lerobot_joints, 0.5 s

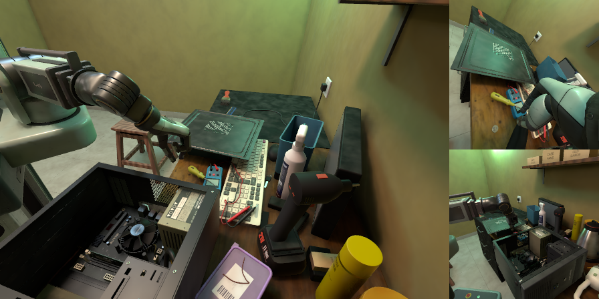R joints 68 95 7 7 32 -76 -71, 312 -392 146, -2 -10 -99, 100 -2 -1, 1, tips 15 35 124, 16 59 126, 7 44 73, -10 40 66. Torso joints 558. Camera 135 -865 523, 48 66 -58, 82 -58 2
{"j1.pos": 67.9, "j2.pos": 94.6, "j3.pos": 7.4, "j4.pos": 7.4, "j5.pos": 31.7, "j6.pos": -75.8, "j7.pos": -71.5, "grip.pos": 1, "thumb_x.pos": 14.9, "thumb_y.pos": 34.8, "thumb_z.pos": 124.4, "index_x.pos": 15.6, "index_y.pos": 58.8, "index_z.pos": 125.8, "middle_x.pos": 6.5, "middle_y.pos": 43.6, "middle_z.pos": 73.4, "ring_x.pos": -9.9, "ring_y.pos": 40.1, "ring_z.pos": 65.7, "t1.pos": 558.0}

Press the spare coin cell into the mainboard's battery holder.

{"j1.pos": 68.5, "j2.pos": 83.9, "j3.pos": 4.0, "j4.pos": 4.0, "j5.pos": 32.7, "j6.pos": -66.7, "j7.pos": -76.8, "grip.pos": 1, "thumb_x.pos": 14.7, "thumb_y.pos": 35.1, "thumb_z.pos": 124.0, "index_x.pos": 15.4, "index_y.pos": 58.7, "index_z.pos": 125.8, "middle_x.pos": 6.5, "middle_y.pos": 43.7, "middle_z.pos": 73.9, "ring_x.pos": -9.9, "ring_y.pos": 40.3, "ring_z.pos": 65.7, "t1.pos": 558.1}
